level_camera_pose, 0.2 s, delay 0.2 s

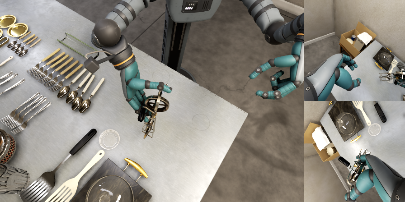R 23 462 227, 86 26 -44, -37 91 -20, 96, tips 10 -13 121, 23 120 118, 3 106 126, -13 104 122, -34 117 93. L 295 429 275, -76 65 -4, -33 -33 89, 34, tips 15 -22 124, 24 -71 125, 6 -71 125, -10 -41 66, -22 -39 60. Camera 1525, 1 89 46, 100 -2 0
R506616307586526456463591480096t500500500i500500500m500500500r500500500l500500500 L574607319424565496467467589034t500500500i500500500m500500500r500500500l500500500

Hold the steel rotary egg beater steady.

R525616307584516448480598498096t498514503m502490502r500490502l500501499 L574606318424565501469462587034t500501500
